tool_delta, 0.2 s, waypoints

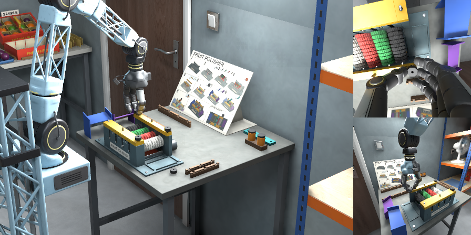R -170 963 2308, 0 100 0, -40 0 91, 21, tips 0 -22 176, 30 12 176, 0 22 178, -30 13 176. Base. Camera 1104, 0 40 92, 100 0 0

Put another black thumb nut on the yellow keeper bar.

R501501500500501545485t500510497i500500500m500488496r500500500 B500500500
